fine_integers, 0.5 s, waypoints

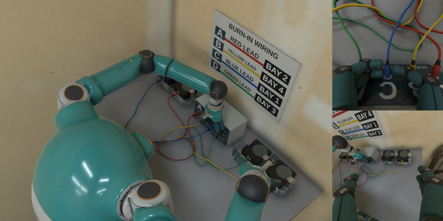R 359 -314 301, 63 38 -68, 25 -93 -28, 126, tips 0 -75 146, 12 74 147, -12 74 147. L 507 19 49, 0 2 -100, 4 100 2, 17, tips 0 18 129, 12 -17 130, -12 -15 130. Base. Camera -172 -597 1148, 40 55 -74, 81 -59 0
35858,-31372,30120,-25792,-1901,-10112,12610,0,-7496,14555,1152,7376,14669,-1152,7376,14668,50713,1859,4903,575,31405,355,1687,0,1794,12949,1151,-1661,13048,-1152,-1546,12986,0,0,0

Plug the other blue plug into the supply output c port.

35884,-31321,30106,-25790,-1901,-10111,12610,0,-7487,14560,1151,7360,14675,-1151,7360,14675,49139,1818,8205,547,30520,-452,1731,0,1771,12942,1152,-1657,13059,-1152,-1677,13034,-50,4,0
